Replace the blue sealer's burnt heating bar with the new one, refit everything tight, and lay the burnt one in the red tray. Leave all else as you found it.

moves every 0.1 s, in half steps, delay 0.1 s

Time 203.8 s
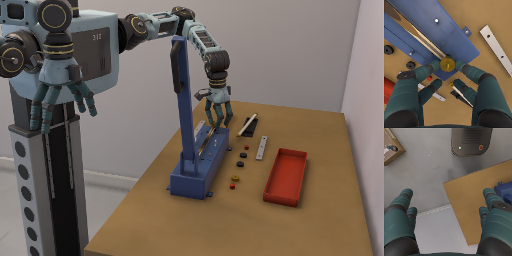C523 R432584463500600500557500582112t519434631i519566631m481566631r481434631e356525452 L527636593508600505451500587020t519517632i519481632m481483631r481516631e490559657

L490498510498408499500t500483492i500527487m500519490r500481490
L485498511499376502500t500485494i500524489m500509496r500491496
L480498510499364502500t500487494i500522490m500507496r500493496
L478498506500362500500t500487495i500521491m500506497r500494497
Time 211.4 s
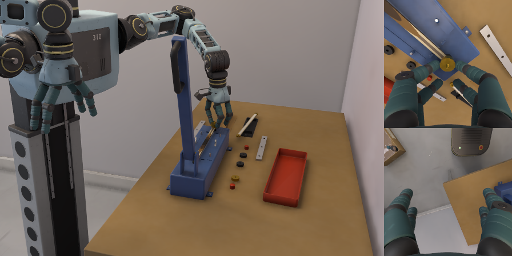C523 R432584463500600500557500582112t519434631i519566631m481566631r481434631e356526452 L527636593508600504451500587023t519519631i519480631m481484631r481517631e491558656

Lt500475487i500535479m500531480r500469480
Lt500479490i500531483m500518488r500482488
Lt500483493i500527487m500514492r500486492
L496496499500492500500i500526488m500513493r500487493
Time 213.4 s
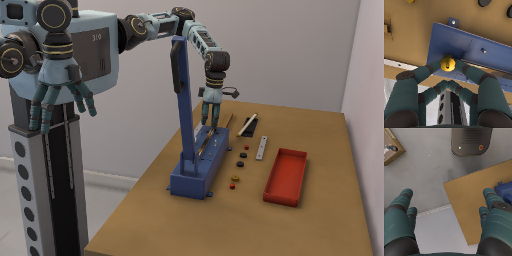C523 R432584463500600500557500582112t519434631i519566631m481566631r481434631e356525452 L518636590491600499512500401019t519517630i519482630m481494627r481506627e491559656

L513498485500360500500
L515498489498360499500
L519498494498360499500
L520498497500360500500
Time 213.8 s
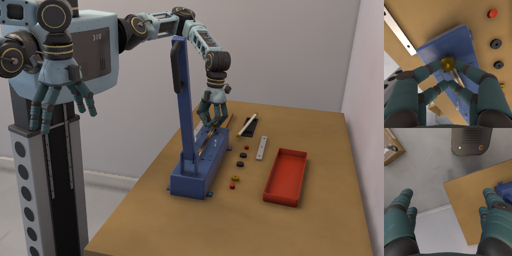C523 R432584463500600500557500582112t519434631i519566631m481566631r481434631e356525452 L520636587494600493582501443019t519517630i519482630m481494627r481506627e491559656

L520498503500360500500
L520500507500360500500
L517498510500360500500
L515498513500358500500
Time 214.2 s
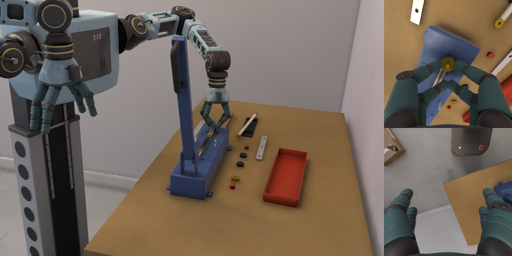C523 R432584463500600500557500582112t519434631i519566631m481566631r481434631e356526452 L524636586501600491597501524019t519517630i519482630m481494627r481506627e490558657

L513498517500358500500
L510500520501360498500
L505498521500360500500
L500498520500368500500
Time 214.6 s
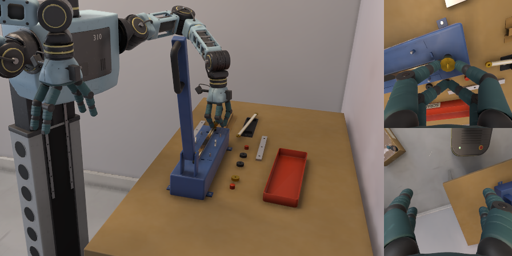C523 R432584463500600500557500583112t519434631i519566631m481566631r481434631e356526452 L527636589507600496546500589019t519517630i519482630m481494627r481506627e490558657

L498496516500406500500
L497492508
L495492504500484500500
hold
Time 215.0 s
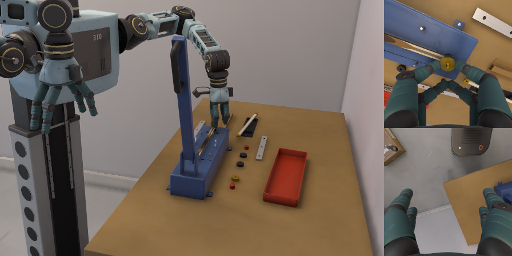C523 R432584463500600500556500583112t519434631i519566631m481566631r481434631e356526452 L528635592509600501487500599019t519517630i519482630m481494627r481506627e490558657

hold
L497498500
hold
Lt499487495i501521491m500508496r500492496
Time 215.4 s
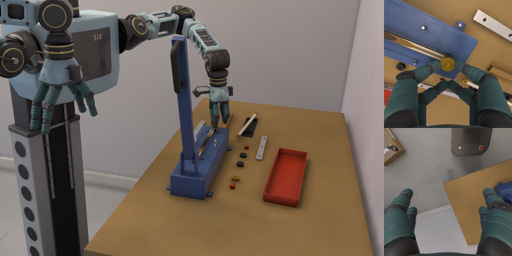C523 R432584463500600500557500582112t519434631i519566631m481566631r481434631e356526452 L528635592509600501485500599019t519517630i519482630m481494627r481506627e490557657

L497494500t499488496i501519492m500507497r500493497
L497490500t500489496i501518492m500506497r500494497
L497486500t500490496i501517493m500505497r500495497
L497486500t500494498i501511496m500499500r500501500
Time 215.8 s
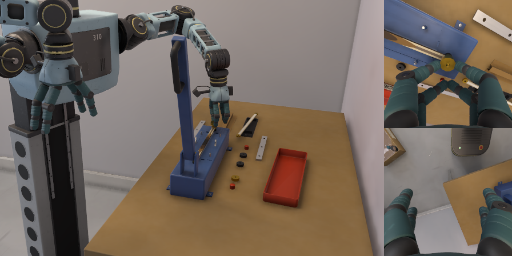C523 R432584463500600500557500582112t519434631i519566631m481566631r481434631e356526452 L528634592509600501485500599019t518517630i519482630m481494627r481506627e490557657

L497484500t500497500i501506498m500495502r500505502
L497482500i501506498
L497480500i501506498
L497480500i501506498
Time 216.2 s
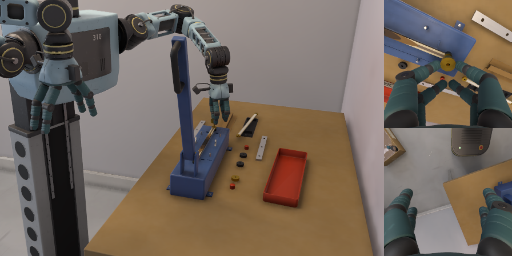C523 R432584463500600500557500582112t519434631i519566631m481566631r481434631e356526452 L528632592509600501485501599021t518518631i519481631m481491628r481509628e490556657

L497478500
L499476502500504500500
L498474506500524500500e489494509
L497476515500548500500e480480510
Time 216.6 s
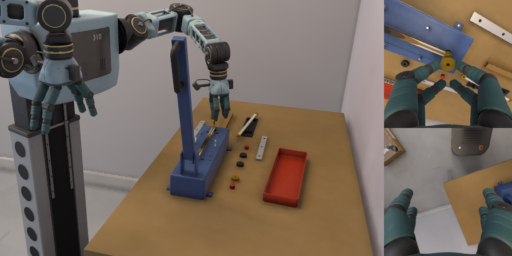C523 R432584463500600500557500582112t519434631i519566631m481566631r481434631e356525452 L527628592509600501486500599021t518518631i519481631m481489629r481511629e489555658

L493480527500578500500e467468518
L487486538501602498500t500495498i500508498m500501500r500499500
L484490545500616500500t500494498i500509497m500503499r500497499
L481498550502622501500t500493497i500511496m500504498r500496498
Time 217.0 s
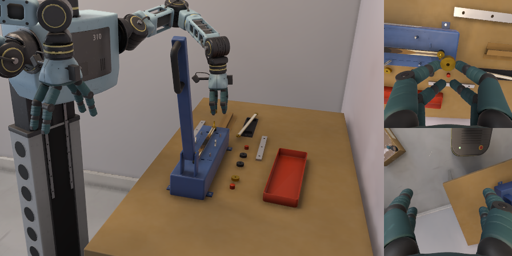C523 R432584463500600500557500583112t519434631i519566631m481566631r481434631e356525452 L527625595508600497526501596021t518518631i519481631m481489629r481511629e484550660

L481508550500624500500t500492497i500513496m500505498r500495498
L479520549500626500500t500491497i500514495m500505498r500495498
L476532547501624498500i500515494m500505498r500495498
L475544544501622498500t500489497i500517494m500506498r500494498
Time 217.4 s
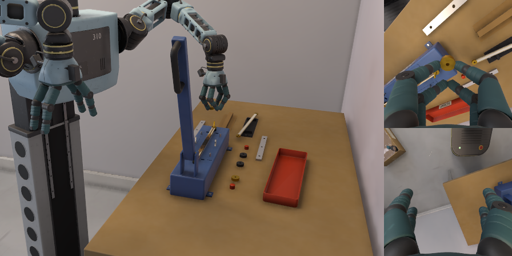C523 R432584463500600500557500582112t519434631i519566631m481566631r481434631e356525452 L523626604504600492585501553019t518517630i519481630m481493627r481507627e475542663

L478558541501608498500
L481572536500590500500
L487590525500560500500
L492602514500534500500t500491497i500515495m500503499r500497499
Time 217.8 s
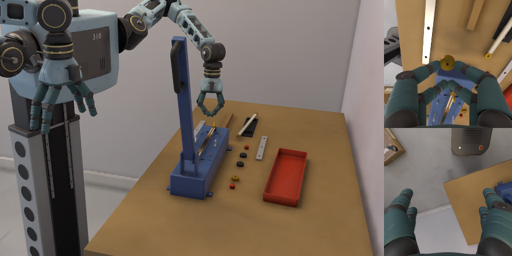C523 R432584463500600500557500582112t519434631i519566631m481566631r481434631e356525452 L520636611499600491599500489019t518516631i519482631m481494628r481506628e474541663

L494596505t500492497i500513496m500502499r500498499
L496580502t500493498i500512497m500501500r500499500
L497552500t500494498i500511497m500499500r500501500
L497530500501500498500i500510496
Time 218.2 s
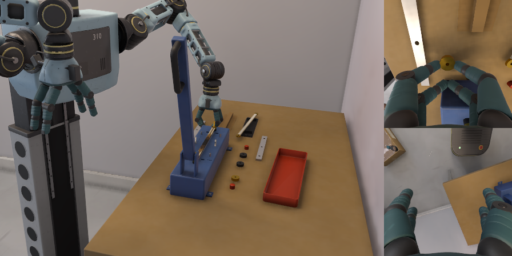C523 R432584463500600500557500583112t519434631i519566631m481566631r481434631e356525452 L519653613497600491597501474019t518516631i519481631m481493628r481507628e481548661

Lt500495499i500509497m500498501r500502501
Lt501497499i500506498m500496501r500504501
hold
Lm500497501r500503501
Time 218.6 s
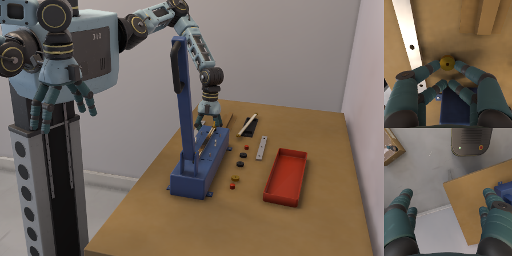C523 R432584463500600500557500583112t519434631i519566631m481566631r481434631e356525452 L519656613497600492597501474020t518517631i519481631m481491629r481509629e483550661

Lt500497499
Li500506498m500501500r500499500
Lt500499500i500502500m500501500r500499500
Lt500501500i500499500m500499500r500501500
Lt500503500i500497500m500496500r500504500
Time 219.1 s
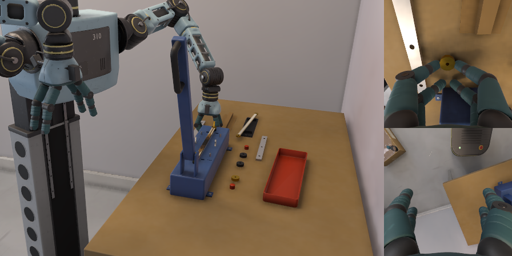C523 R432584463500600500557500582112t519434631i519566631m481566631r481434631e356525452 L519656613497600492597501474021t519517631i519480631m481489629r481511629e483550661

Lt500504500i500496500m500495500r500505500
hold
Lt500503500i500497500
hold
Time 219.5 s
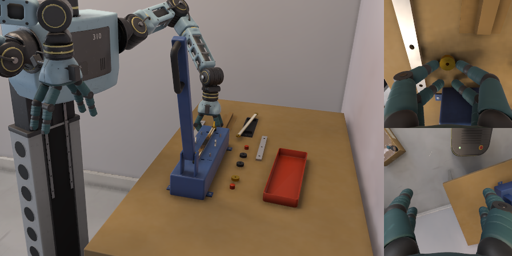C523 R432584463500600500557500582112t519434631i519566631m481566631r481434631e356525452 L519656613497600492597501474028t519521631i519477631m481485629r481515629e483550661

hold
Lt500501500
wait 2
L497498500
L497486500
L497468500i500501500m500498500r500502500e482488507
L500438500t500499500i500503500m500496501r500504501
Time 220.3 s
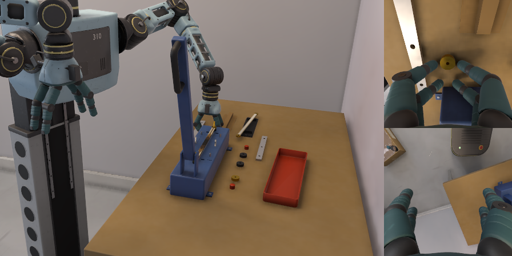C523 R432584463500600500557500582112t519434631i519566631m481566631r481434631e356525452 L519655613497600492597501474031t519523631i519475631m481484629r481516629e483550661

L498412496m500495501r500505501
L496388485m500496501r500504501
L494380468501500498500m500497501r500503501
L492390437503500500500
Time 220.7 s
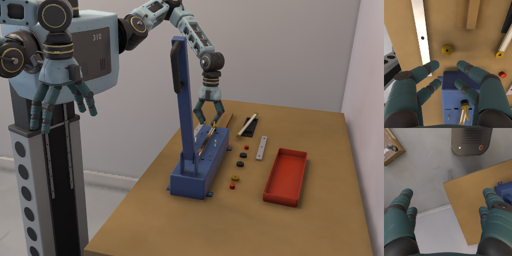C523 R432584463500600500557500582112t519434631i519566631m481566631r481434631e356525452 L519640611498600492597500474028t519522631i519478631m481480630r481520630e477544662

L490412409506502499500
L489444380
L488470365506500499500
L486492353506500499500
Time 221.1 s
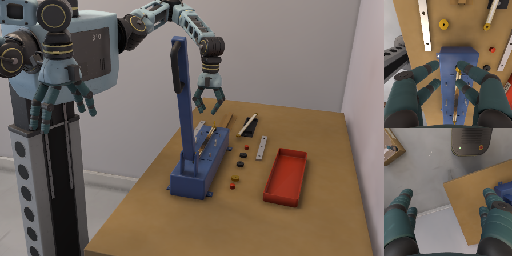C523 R432584463500600500557500582112t519434631i519566631m481566631r481434631e356525452 L517625595499600495596500474027t519522631i519478631m481479631r481521631e479546662

L484504352
L486526361504498498500e597644395
L487544376504498498500
L488560405
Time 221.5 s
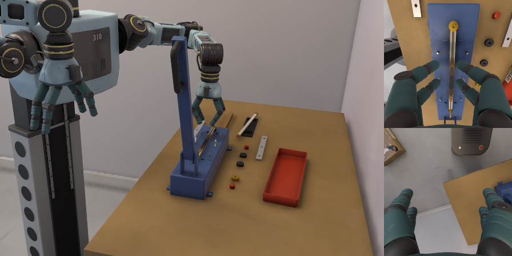C523 R432584463500600500557500583112t519434631i519566631m481566631r481434631e356525452 L516626573499600498597501474027t519522631i519478631m481479631r481521631e499570649

L490562436502500497500
L494554468
L497540488
L498522499
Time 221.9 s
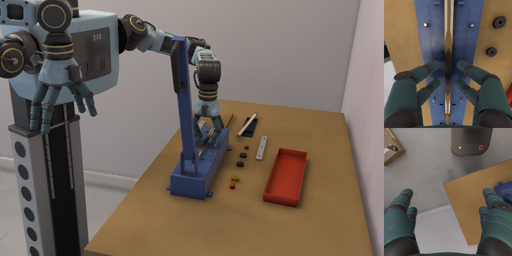C523 R432584463500600500557500583112t519434631i519566631m481566631r481434631e356526452 L514637559500600500597500474027t519522631i519478631m481479631r481521631e505583635

L499510502
hold
hold
hold
Lt500495500i500505500m500504500r500495500
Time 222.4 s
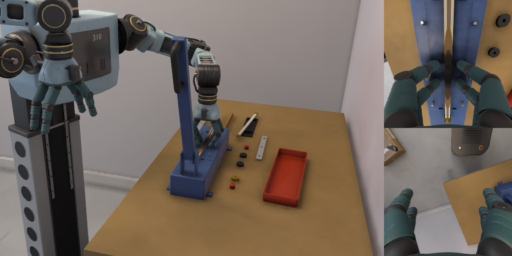C523 R432584463500600500557500582112t519434631i519566631m481566631r481434631e356526452 L514639559500600500597500474027t519522631i519478631m481479631r481521631e505584635

hold
Lt500495500i500505500m500504500
Lt500495500i500505500m500504500r500495500
Lt500495500i500505500m500504500r500496500
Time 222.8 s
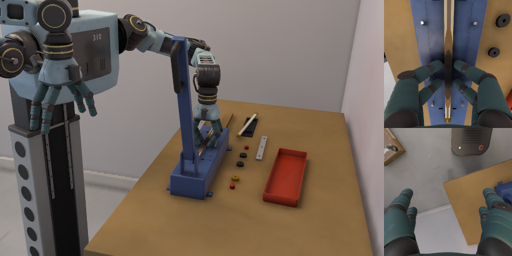C523 R432584463500600500557500582112t519434631i519566631m481566631r481434631e356526452 L514639559500600500597500474017t519516631i519483631m481482631r481517631e505584635

Lt500495500i500505500m500504500r500495500
Lt500496500i500505500m500504500r500495500
Lt499500500i500501500m500504500
Lt500498499i500503498m500502499r500498499
Lt500494498i500510496m500508497r500492497
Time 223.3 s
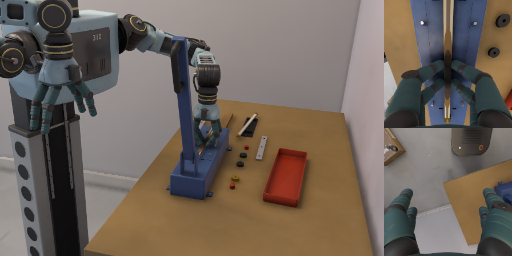C523 R432584463500600500557500582112t519434631i519566631m481566631r481434631e356526452 L514639559500600500597500474009t519512631i519487632m481487631r481512631e505584635

Lt500490495i500515493m500513494r500486493
Lt500489495i500517493m500515493r500484493
Lr500485493
hold
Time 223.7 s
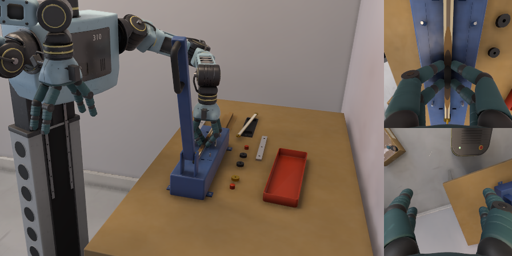C523 R432584463500600500557500582112t519434631i519566631m481566631r481434631e356526452 L514640559500600500597500474006t519511630i519488631m481488630r481511630e505584635

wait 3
L499494502
L499488502
L499480502
L497472500
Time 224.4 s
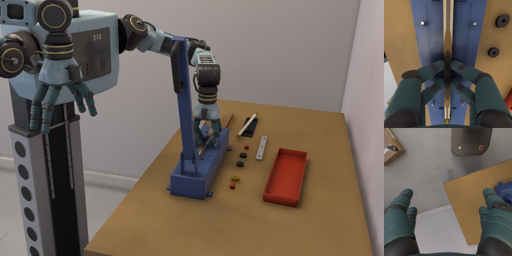C523 R432584463500600500557500582112t519434631i519566631m481566631r481434631e356526452 L514639559500600500597500474006t519511630i519488631m481488630r481511630e505584635

L497466500
L497462500
L499458502
L503458500
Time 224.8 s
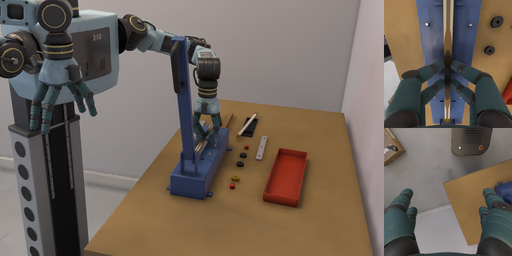C523 R432584463500600500557500582112t519434631i519566631m481566631r481434631e356526452 L514634559500600500597500474006t519511630i519488631m481488630r481511630e505583635

L525466493
L551476485
L584482477
L607482472
